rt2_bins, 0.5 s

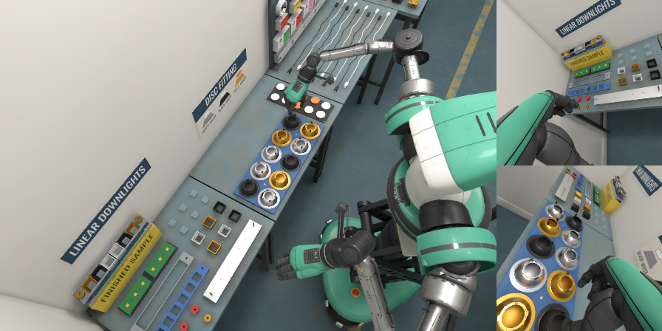R 382 -482 149, -1 0 -100, 70 71 -1, 34, tips 15 12 125, 15 79 125, 6 43 74, -10 40 66, -21 39 59. L 413 220 386, 0 0 -100, -100 0 0, 96, tips 15 12 123, 21 -106 124, 4 -106 125, -13 -107 122, -28 -104 102. Base. Camera 488 451 1318, 7 -49 -87, -100 -2 -7

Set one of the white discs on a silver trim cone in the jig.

0 138 83 115 128 128 55 178 128 131 128 128 126 128 128 129 128 127 128 128 128 128 129 128 128 128 128 128 128 0 128 128 128 128 128 128 128 128 128 128 128 128 128 128 128 128 128 128
